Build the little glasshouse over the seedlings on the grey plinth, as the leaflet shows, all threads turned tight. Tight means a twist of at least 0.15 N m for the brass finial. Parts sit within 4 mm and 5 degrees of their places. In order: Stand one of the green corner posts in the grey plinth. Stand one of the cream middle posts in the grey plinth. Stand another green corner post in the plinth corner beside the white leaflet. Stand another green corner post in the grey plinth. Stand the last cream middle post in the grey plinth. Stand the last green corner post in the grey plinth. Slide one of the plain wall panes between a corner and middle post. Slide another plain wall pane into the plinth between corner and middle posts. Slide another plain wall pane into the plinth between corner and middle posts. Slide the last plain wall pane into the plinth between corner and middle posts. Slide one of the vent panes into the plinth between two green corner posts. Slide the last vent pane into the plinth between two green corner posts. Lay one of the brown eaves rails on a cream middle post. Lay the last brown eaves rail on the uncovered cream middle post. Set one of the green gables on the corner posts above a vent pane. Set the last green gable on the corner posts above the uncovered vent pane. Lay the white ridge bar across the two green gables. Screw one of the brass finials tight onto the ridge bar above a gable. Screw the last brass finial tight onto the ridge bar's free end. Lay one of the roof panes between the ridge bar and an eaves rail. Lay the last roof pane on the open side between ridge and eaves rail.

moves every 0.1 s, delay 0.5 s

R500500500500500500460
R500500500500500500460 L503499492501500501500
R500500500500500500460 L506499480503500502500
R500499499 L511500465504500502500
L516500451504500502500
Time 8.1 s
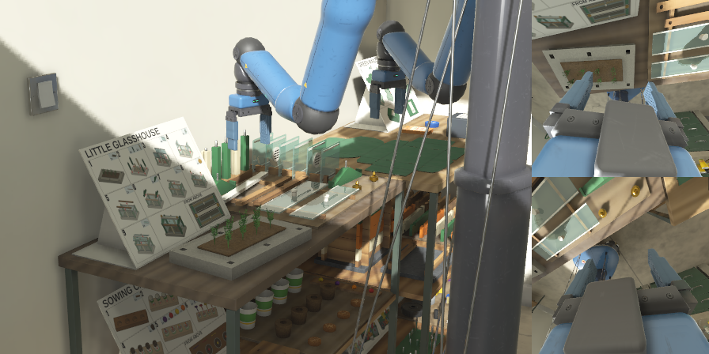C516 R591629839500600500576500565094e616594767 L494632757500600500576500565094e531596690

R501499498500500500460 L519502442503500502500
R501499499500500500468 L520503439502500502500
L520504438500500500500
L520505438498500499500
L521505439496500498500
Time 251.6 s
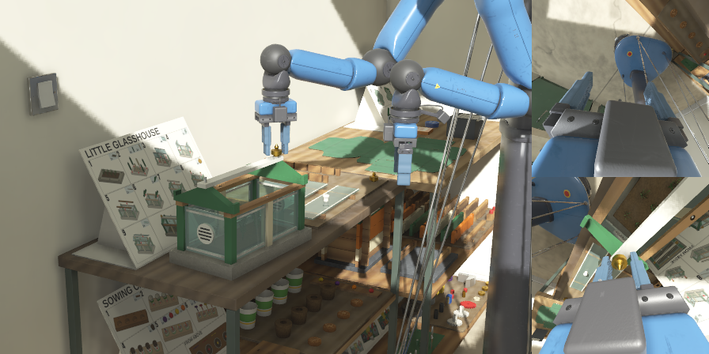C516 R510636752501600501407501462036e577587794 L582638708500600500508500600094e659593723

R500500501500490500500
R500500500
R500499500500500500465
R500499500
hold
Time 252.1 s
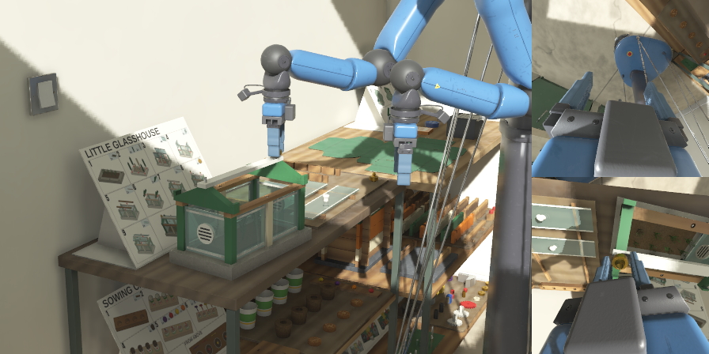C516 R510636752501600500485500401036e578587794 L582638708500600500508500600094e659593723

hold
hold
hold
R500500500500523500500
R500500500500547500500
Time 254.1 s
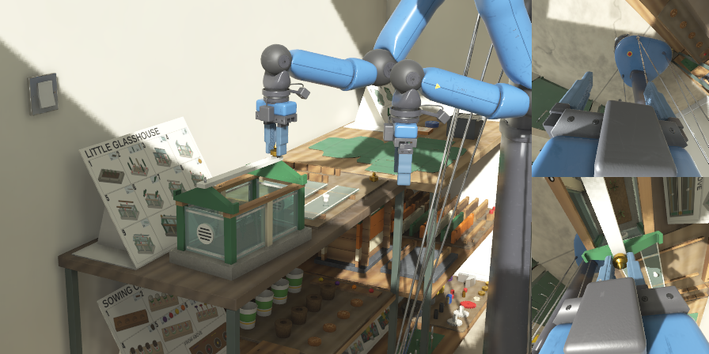C516 R511636753501600500432500573026e577587794 L582638708500600500508500600094e659593723

R500501500500554500500
R500501500500555499500
R500501501500555499500
R500501501500555500500
R500501500501554500500
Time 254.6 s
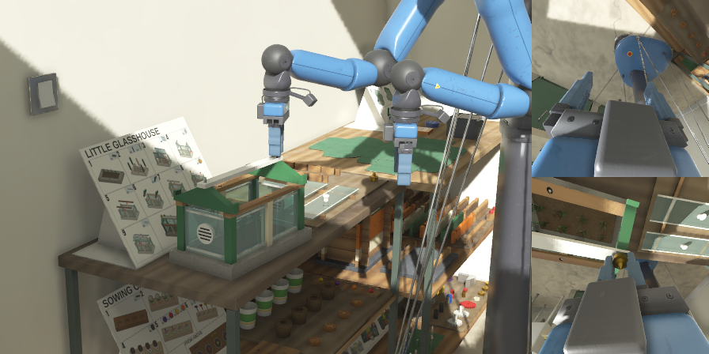C516 R511636752500600500529500596026e578588794 L582638708500600500508500600094e659593723

R500501500501554500500
R500501501500555500500
R500501501500555500500
R500501501501551500510
R500501500501531500500
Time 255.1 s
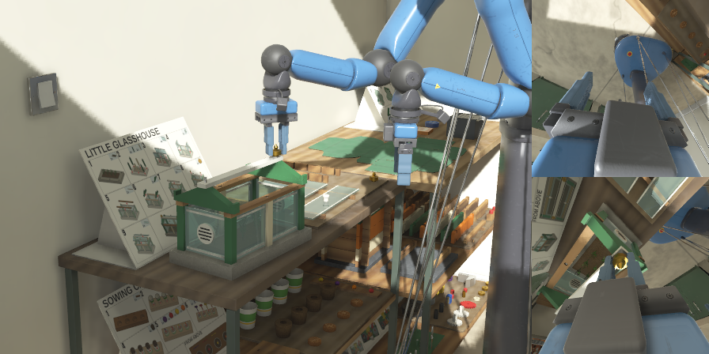C516 R511636752501600500597499523026e578588794 L582638708500600500508500600094e659593723

R500501500500510500500
hold
R500500501500500500500
hold
R501499500500496500500
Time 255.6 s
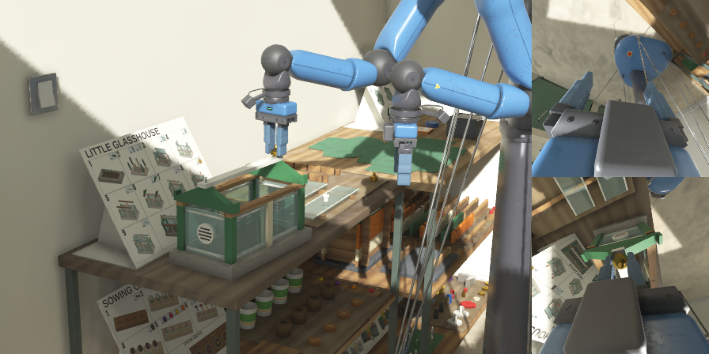C516 R510636752500600500574500433026e578587794 L582638708500600500508500600094e659593723

R501499499500478500500
R500500499500458499500
R499500500500449499500
R500500501499448500500
R500500500499448500500
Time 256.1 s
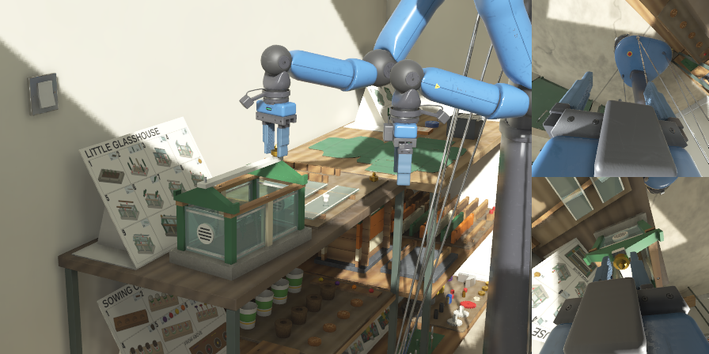C516 R510636753500600500572500430036e578588794 L582638708500600500508500600094e659593723

R500500500500448500500
R500499500500448500500
R501500500500448500500
R500500500499448499500
R500500500499448499500
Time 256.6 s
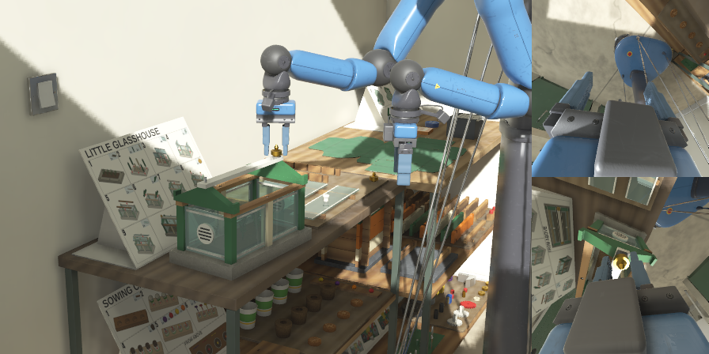C516 R510636753501600500600499505036e578587794 L582638708500600500508500600094e659593723

R500499500500448500500
R501500500500448500500
R500500500500448500500
R500500500499449500500
R500499500499448500500
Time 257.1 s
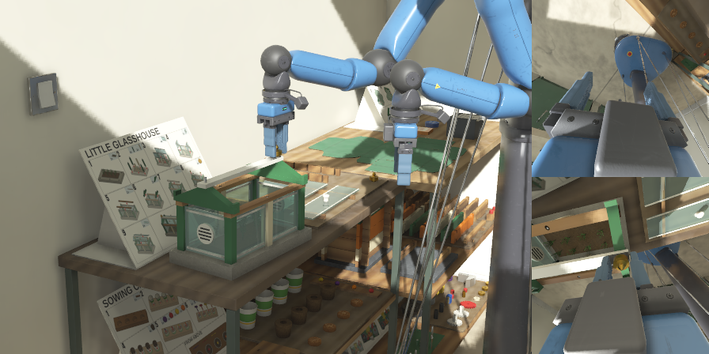C516 R510636753501600500550499587036e578587794 L582638708500600500508500600094e659593723

R500499500500448500500
R500500500500448500500
R500500500500448500500
R500500500500448500500
R500500500500448499500
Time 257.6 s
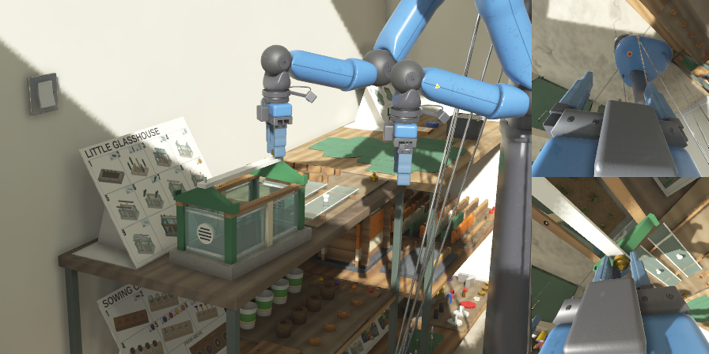C516 R510636752501600500455500589036e578588794 L582638708500600500508500600094e659593723

R500499500500448499500
R500499500499448500500
R501500500499448500500
R501500501500452500500
R500500500500470500500
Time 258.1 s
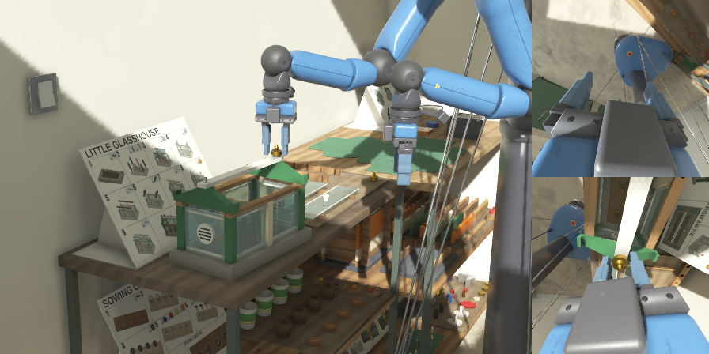C516 R510636752501600500401501510036e578588794 L582638708500600500508500600094e659593723

R500500500500490500500
hold
R500500500500500500465
hold
hold
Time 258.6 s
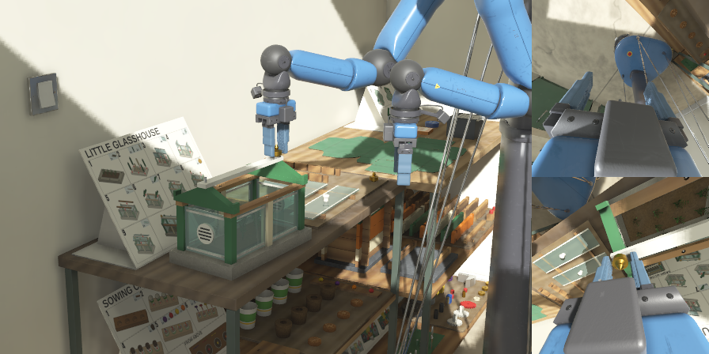C516 R510636753501600501432501427036e578587794 L582638708500600500508500600094e659593723

hold
hold
hold
hold
hold
R500500500500522500500
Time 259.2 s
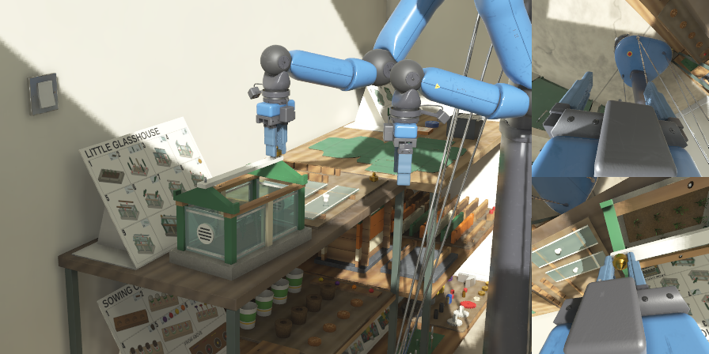C516 R510636753501600500435501424026e577587794 L582638708500600500508500600094e659593723

R500500500500545501500
R500500500501552501500
R500500500501552500500
R500500500500552500500
R500500500500552501500
R500500500501552500500
R500500500501552500500
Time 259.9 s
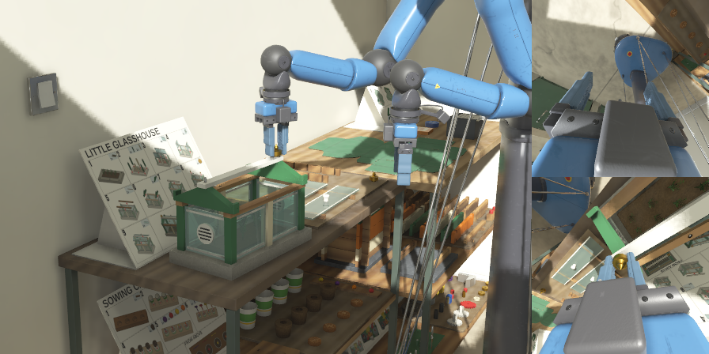C516 R510636753501600500409501458026e578587794 L582638708500600500508500600094e659593723

R500500500500552500500
R500500500500552500500
R500500500500552500500
R500500500500552500500
R500500500501552500500
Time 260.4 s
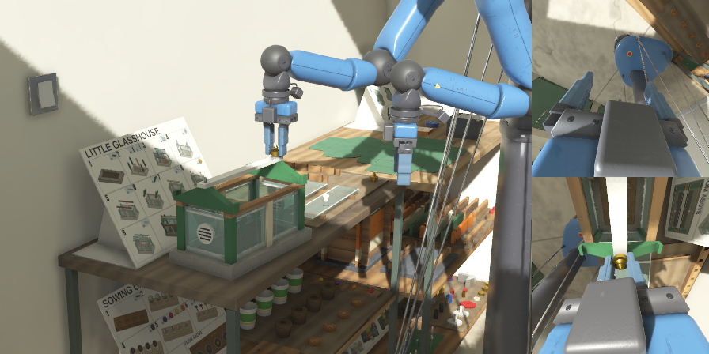C516 R510636753501600501421500562026e577587794 L582638708500600500508500600094e659593723

R500500500501552500500
R500500500500552500500
R500500501500552500500
R500500501500552500500
R500500500500552500500
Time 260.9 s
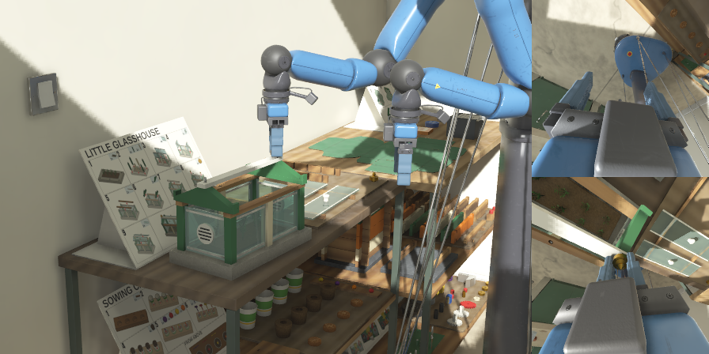C516 R510636753501600501509499600026e578587794 L582638708500600500508500600094e659593723

R500500500500552500500
R501500500500552500500
R501501500500552500500
R500500500501552500500
R500500500501552500500
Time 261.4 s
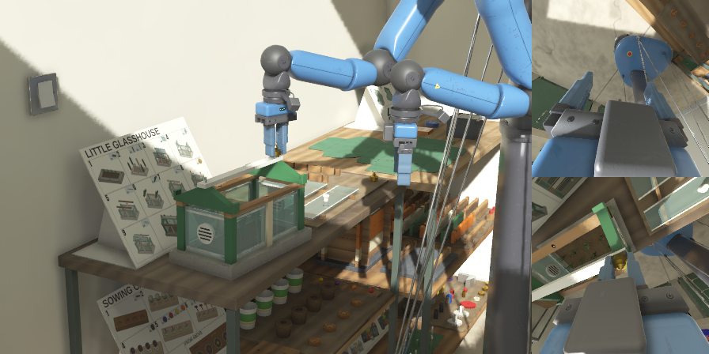C516 R510636753501600500583499555026e578587794 L582638708500600500508500600094e659593723

R500500500500549500510
R500500500500530500500
R500500501500510500500
hold
hold
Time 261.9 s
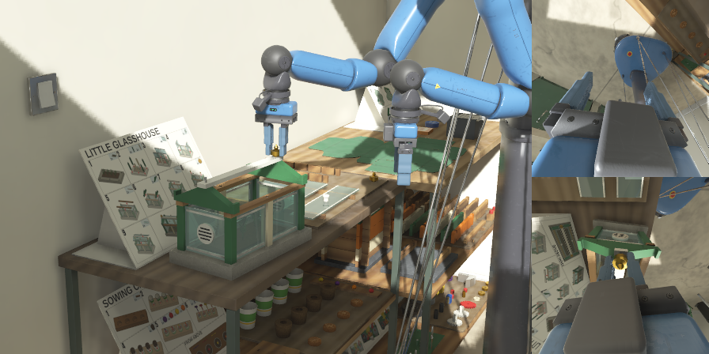C516 R510636753501600501592500460026e578588794 L582638708500600500508500600094e659593723

hold
R500500499500496500500
R500500499500477500500
R500499500499457500500
R500499500499447499500
R501500501500445499500
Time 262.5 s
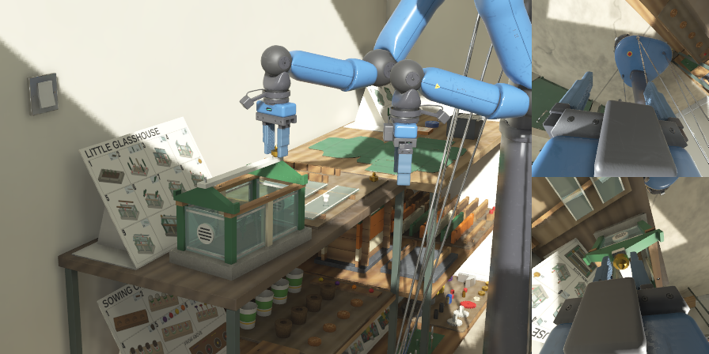C516 R510636753501600501571500430036e578588794 L582638708500600500508500600094e659593723

R500500500500446500500
R500500500499446500500
R500500500499445500500
R500500500500445500500
R500500500500446500500
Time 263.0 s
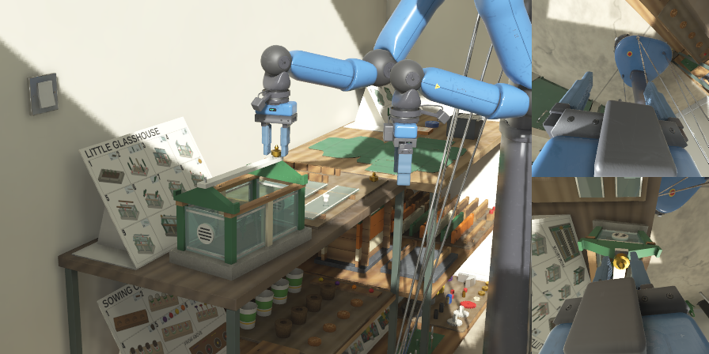C516 R510636752501600500598499478036e577587794 L582638708500600500508500600094e659593723

R500499500500446500500
R501499500500446499500
R501500500500445499500
R500500500499445500500
R500500500499446500500
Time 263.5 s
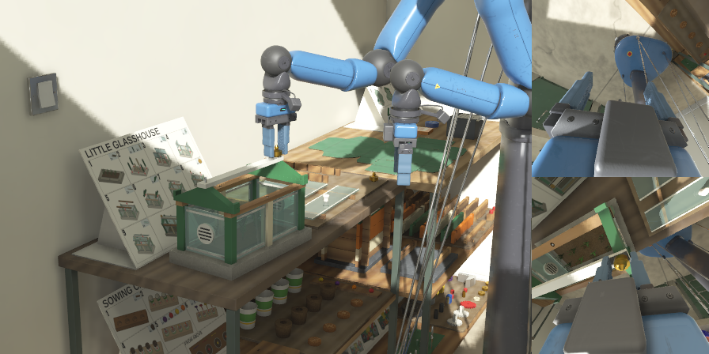C516 R510636753501600500560499580036e578587794 L582638708500600500508500600094e659593723

R500500500500446500500
R500500500500445500500
R500499500500445500500
R500499500500446499500
R500500500500446499500
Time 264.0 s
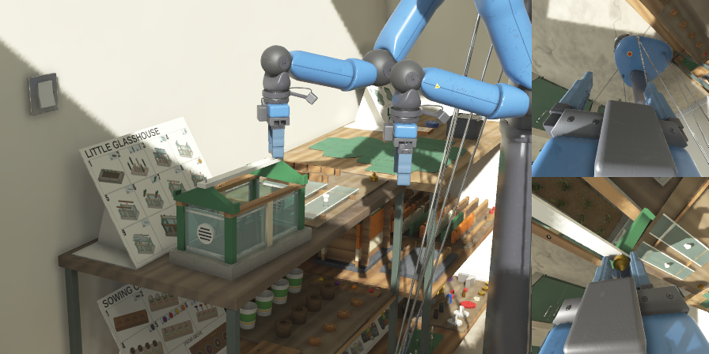C516 R510636753501600500471500596036e578588794 L582638708500600500508500600094e659593723

R500500500499446500500
R500500500499445500500
R500500501500445500500
R500500500500446500500
R501500500499446500500
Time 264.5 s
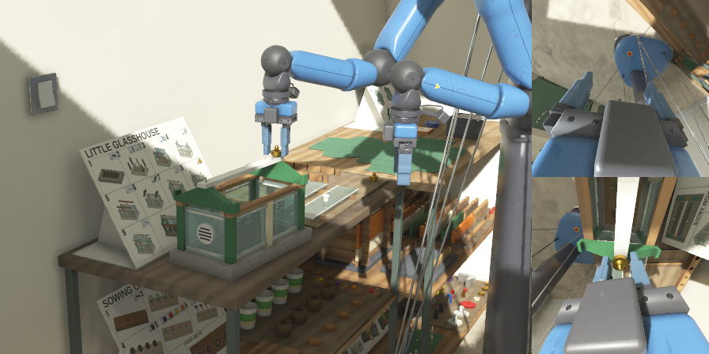C516 R510636752501600501401501513036e577587794 L582638708500600500508500600094e659593723

R501499500499445500500
R500500500500449500500
R500500500500469500500
R500499500500489500500
hold
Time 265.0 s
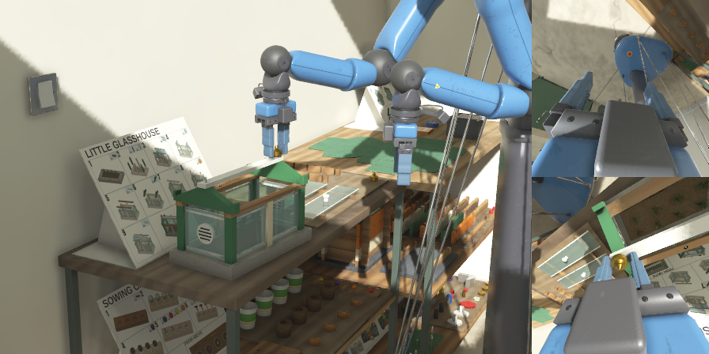C516 R510636753501600501431501428036e577587794 L582638708500600500508500600094e659593723

R500500500500500500465
R500500500
hold
hold
hold
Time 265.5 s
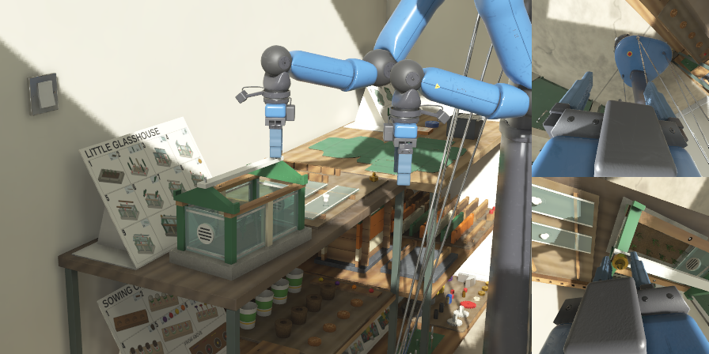C516 R511636753501600500494500400036e578588794 L582638708500600500508500600094e659593723

hold
hold
hold
R500500500500521500500
R500500500500542500500
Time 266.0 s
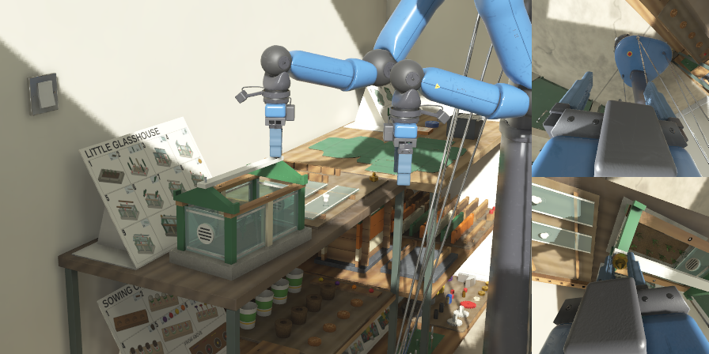C516 R510636753501600500494501400026e578587794 L582638708500600500508500600094e659593723

R500500500500549500500
R500500500501550500500
R500500500501550500500
R500500500500549501500
R500500500500549501500
R500500500501549500500
R500500500501549500500
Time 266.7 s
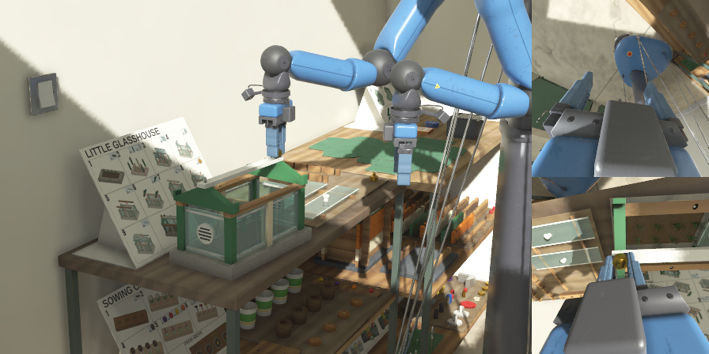C516 R510636753501600500439501421026e577587794 L582638708500600500508500600094e659593723

R500500500501549500500
R500500500500549501500
R500500500500550501500
R500500500501550500500
R499500500501549500500
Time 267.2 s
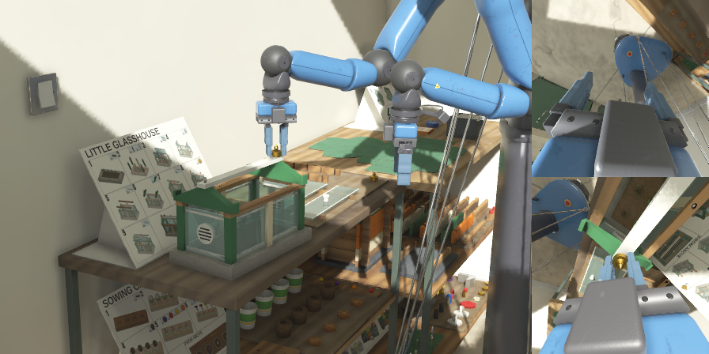C516 R510636753501600500400501494026e577587794 L582638708500600500508500600094e659593723

R500500500500549500500
R500501500500549500500
R500501500501549500500
R500501500501550500500
R500501500500550500500
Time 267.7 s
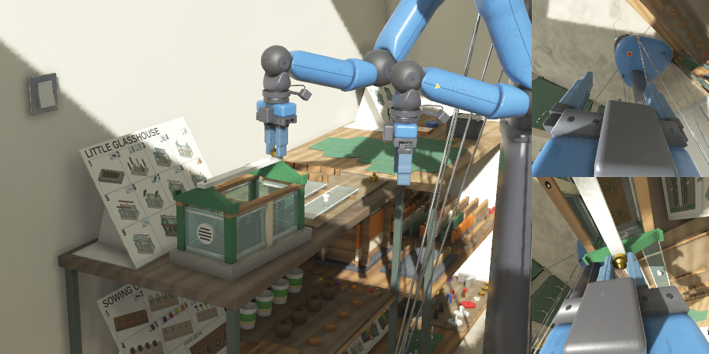C516 R511636753501600501444500583026e577587794 L582638708500600500508500600094e659593723

R500501500500548500500
R500500500501538500500
R500500501501528499500
R500500501500523499500
R500500500500521500500
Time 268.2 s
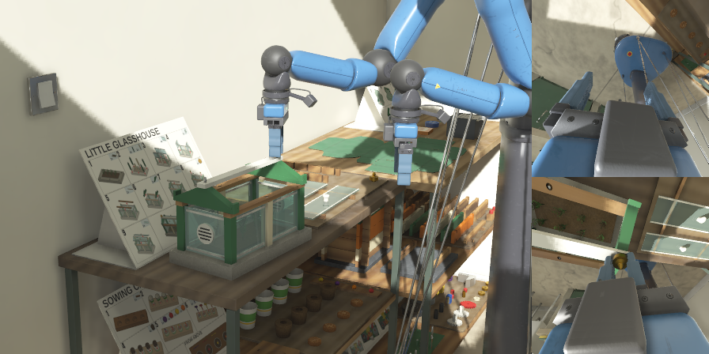C516 R511636752501600500525500597026e578587794 L582638708500600500508500600094e659593723

R500501500501513500500
hold
R500500501500501500500
hold
hold
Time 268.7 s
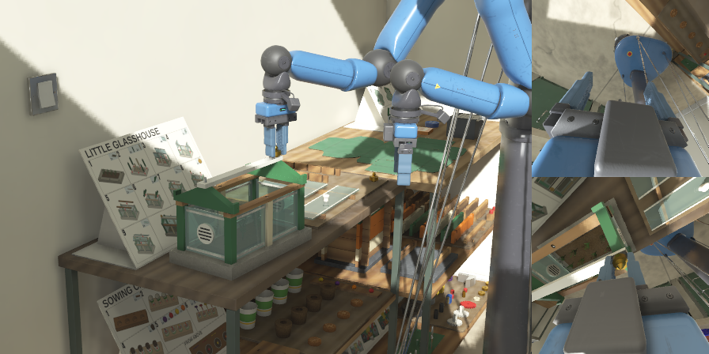C516 R510636753501600500580499560026e578588794 L582638708500600500508500600094e659593723

R500500500500505500500
R500500500500510500500
R500500500500511500500
R500500500500510500500
R500500500500507500500
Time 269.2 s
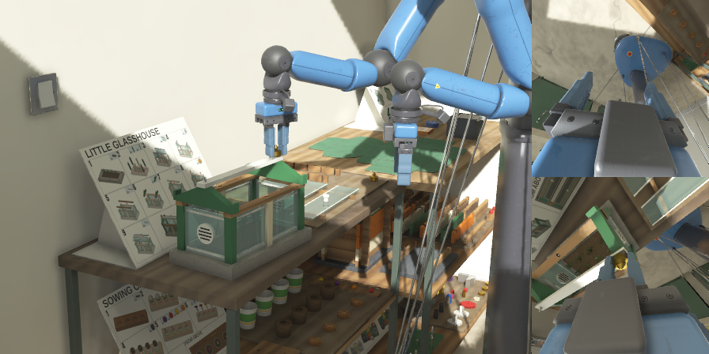C516 R511636753500600500587500550026e578588794 L582638708500600500508500600094e659593723

hold
hold
R500500501500505500500
R500500501500510500500
R500500500500512500500
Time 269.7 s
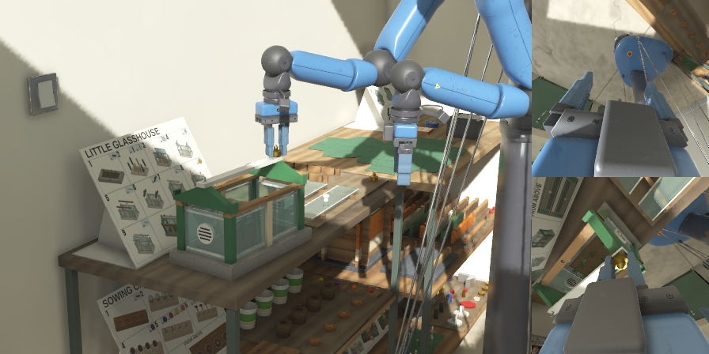C516 R511636752500600500593500537026e578588794 L582638708500600500508500600094e659593723

R500500500500511500500
R499500500501508500500
hold
hold
R500500501500501500500
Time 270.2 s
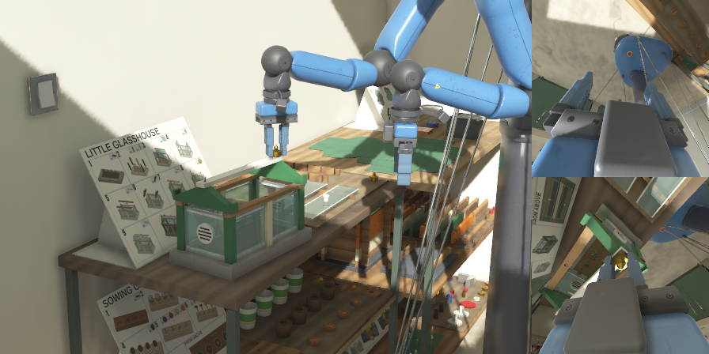C516 R511636753500600500596500527026e578588794 L582638708500600500508500600094e659593723

hold
R500500500500502500500
R500500500500509500500
R500500500500515500500
R500500500500511500500
hold
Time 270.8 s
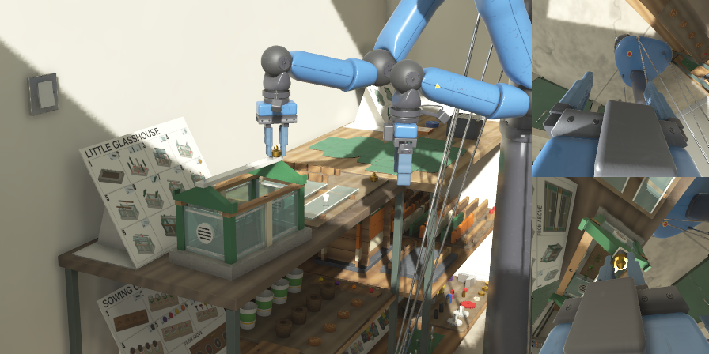C516 R510636753501600501598499519026e578588794 L582638708500600500508500600094e659593723

hold
R500500500500501500513
hold
hold
hold
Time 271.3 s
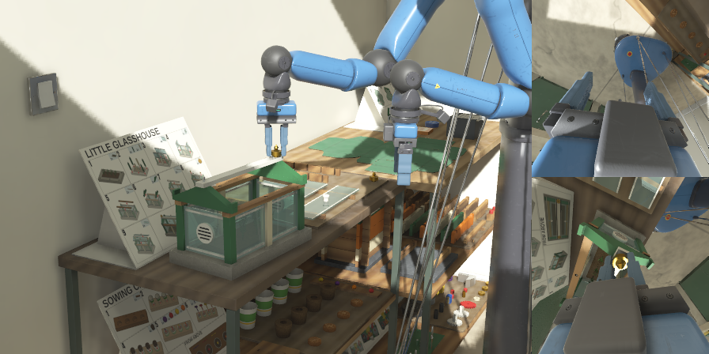C516 R511636752501600500600499505026e578588794 L582638708500600500508500600094e659593723

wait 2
R500498500
R500488500
R500478502
R500477508499499501500
R501482518499498502503
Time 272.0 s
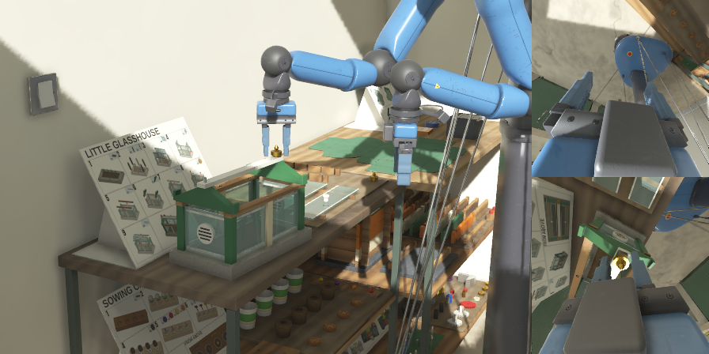C516 R510637752501600500600499504039e578588794 L582638708500600500508500600094e659593723

R504492535499495504500
R507501550498492506500
R513510558499489504500
R518515560501487502500
R522518558502485500500
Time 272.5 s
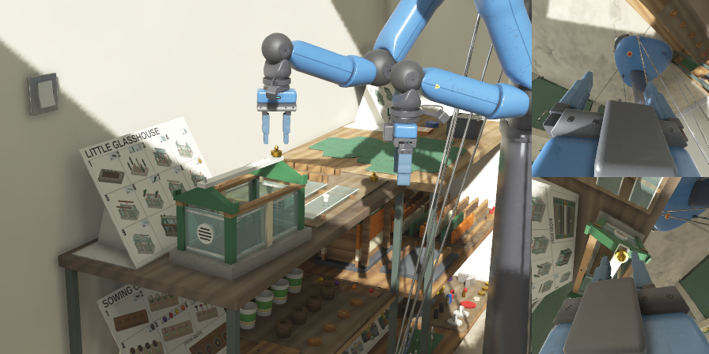C516 R510628755499600499600501505039e577588794 L582638708500600500508500600094e659593723

R525519555503484499500
R528520553503484498500
R532521553503484496500
R535521552503484495500
R537520550502484496500
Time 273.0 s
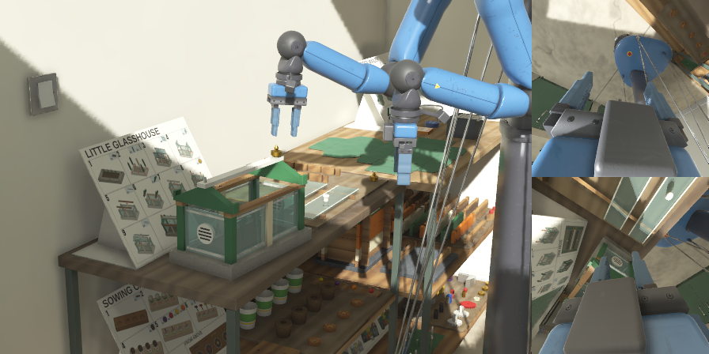C516 R517631784493600497597508524042e590598809 L582638708500600500508500600094e659593723

R539519548501485497500
R540518547501486499500
R540515545501488500500
R539512541501490500500
R530509533501493499500
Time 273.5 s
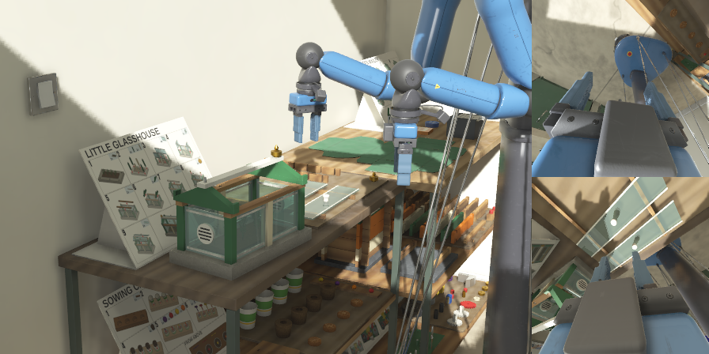C516 R534642813498600500585502553042e610604820 L582638708500600500508500600094e659593723

R518507524501496499500
R508504513
hold
hold
hold
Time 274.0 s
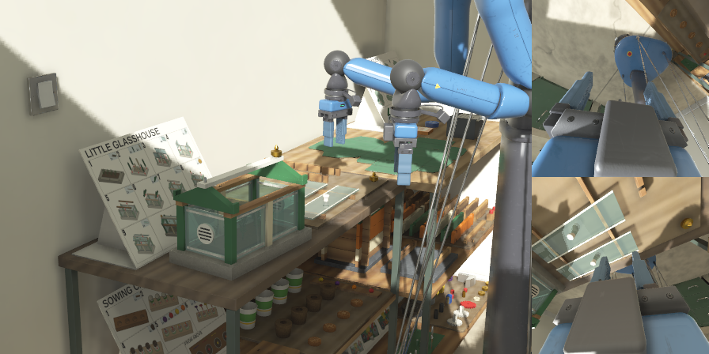C516 R555650837500600499571501571042e631605820 L582638708500600500508500600094e659593723

hold
B501506500
B503516500
B506527500
B508537500
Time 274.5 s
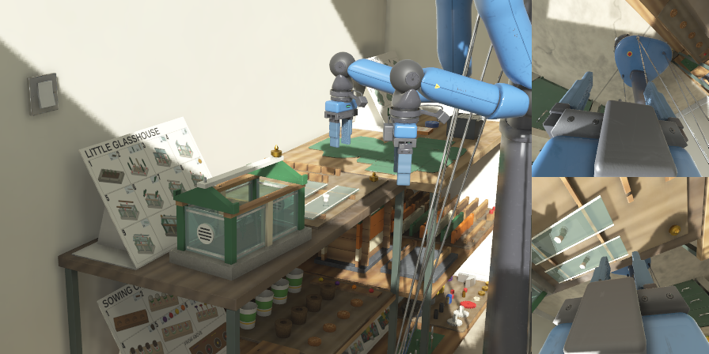C516 R558652842500600500569500572042e634604819 L582638708500600500508500600094e659593723

B509547500
B510553501
B512556501
B512558500
B512558500
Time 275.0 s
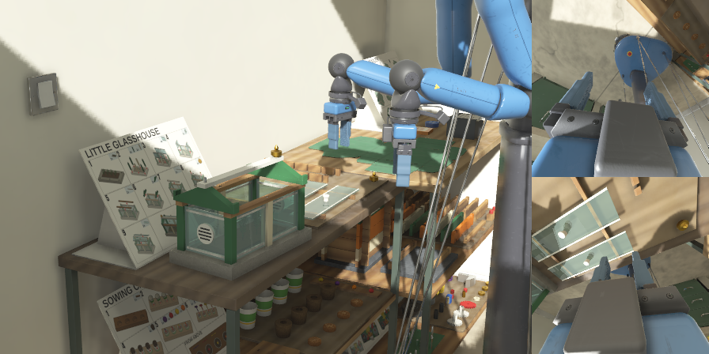C516 R556652834500600500569500572042e632604812 L580638701500600499508501600094e657593717

B511554500
B510549500
B509543501
B507535501
B505524500
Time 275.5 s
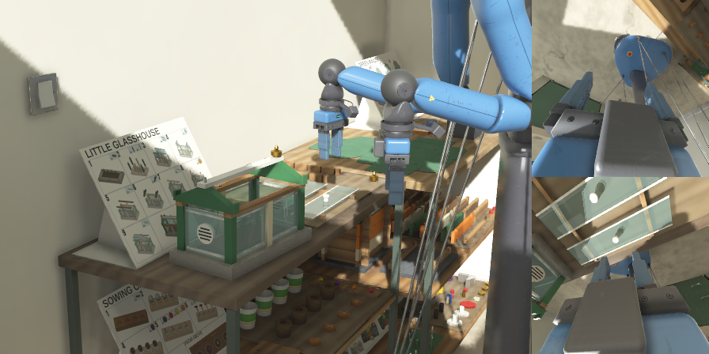C516 R548652803500600500569500572042e624604784 L571638669500600500507500600094e649593688

B502512500
hold
hold
hold
hold
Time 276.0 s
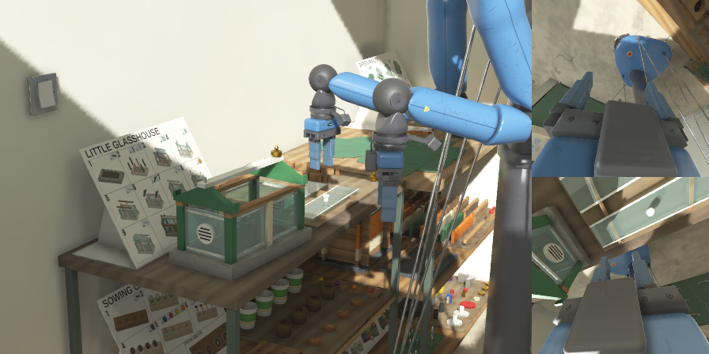C516 R541652779500600501569499573042e617604759 L565638645500600501507499600094e642593663

hold
hold
hold
hold
hold
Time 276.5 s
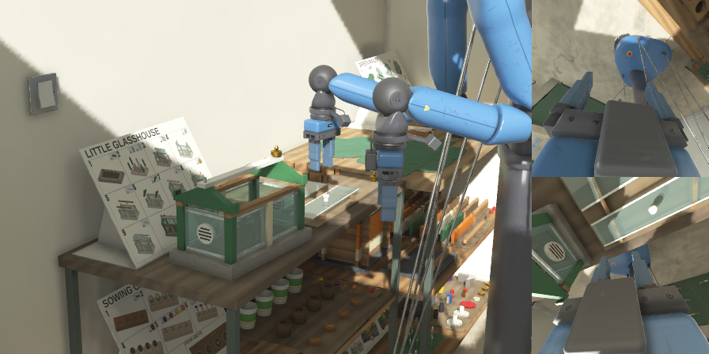C516 R541652779500600500569500573042e616604756 L565638645500600500507500600094e642593660

hold
R504501510500499500500
R508502522500497500500
R511504537500494500500
R512506549500492500500
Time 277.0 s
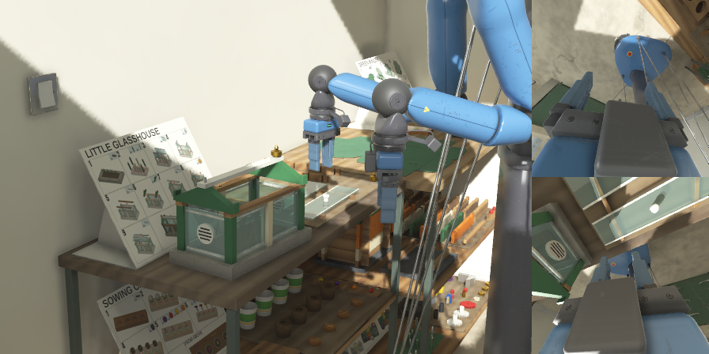C516 R540652778500600500569500573042e616604756 L564638645500600500507500600094e642593660

R514507554500490500500
R515508557501488500500
R517509557501486500500
R518509555501485500500
R521509554501485499500
